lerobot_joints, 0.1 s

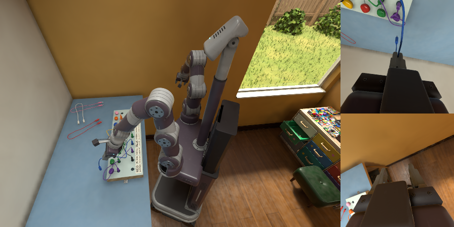R joints 62 -12 30 122 1 7 13, 234 -517 259, 26 -48 -84, -95 -28 -13, 60. L joints 8 9 -10 148 114 -13 87, 386 283 248, 42 27 -87, -54 84 0, 3. Torso joints 669. Base. Camera -55 606 1043, 22 -68 -70, -94 -35 5
{"right_j1.pos": 62.2, "right_j2.pos": -12.3, "right_j3.pos": 29.5, "right_j4.pos": 122.2, "right_j5.pos": 1.4, "right_j6.pos": 7.4, "right_j7.pos": 12.5, "right_grip.pos": 64, "left_j1.pos": 8.5, "left_j2.pos": 8.8, "left_j3.pos": -9.6, "left_j4.pos": 147.6, "left_j5.pos": 114.2, "left_j6.pos": -12.9, "left_j7.pos": 86.6, "left_grip.pos": 3, "t1.pos": 669.5, "forward.pos": 0.0, "left.pos": 0.0, "turn_left.pos": 0.0}

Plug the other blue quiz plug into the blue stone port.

{"right_j1.pos": 62.2, "right_j2.pos": -12.3, "right_j3.pos": 29.5, "right_j4.pos": 122.2, "right_j5.pos": 1.4, "right_j6.pos": 7.4, "right_j7.pos": 12.5, "right_grip.pos": 64, "left_j1.pos": 8.5, "left_j2.pos": 8.8, "left_j3.pos": -9.6, "left_j4.pos": 147.6, "left_j5.pos": 114.1, "left_j6.pos": -12.9, "left_j7.pos": 86.7, "left_grip.pos": 0, "t1.pos": 669.5, "forward.pos": 0.0, "left.pos": 0.0, "turn_left.pos": 0.0}
